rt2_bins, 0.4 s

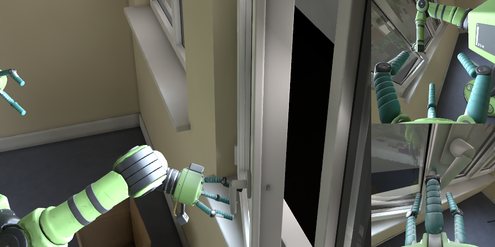R 483 -501 1288, 25 -93 -25, -63 -36 69, 69. L 378 78 1475, -24 -94 -22, -97 24 4, 102. Camera -532 -1016 2318, 69 44 -57, 51 -86 -5

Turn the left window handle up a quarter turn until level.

0 128 128 128 126 128 128 235 128 128 128 128 128 128 0
